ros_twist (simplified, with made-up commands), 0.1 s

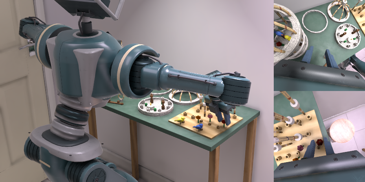R 416 -331 41, 34 -4 -94, -13 -99 0, 29. L 384 209 110, 43 -34 -84, -62 -78 0, 40. Base. Camera -906 -1119 864, 66 63 -41, 68 -73 -4

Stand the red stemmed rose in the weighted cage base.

right_twist: {linear: {x: 0.000, y: 0.003, z: 0.000}, angular: {x: 0.00, y: 0.00, z: 0.00}}
right_gripper: {position: 0.026}
left_twist: {linear: {x: 0.000, y: 0.000, z: 0.000}, angular: {x: 0.00, y: 0.00, z: 0.00}}
left_gripper: {position: 0.040}
cmd_vel: {linear: {x: 0.000, y: 0.000}, angular: {z: 0.00}}
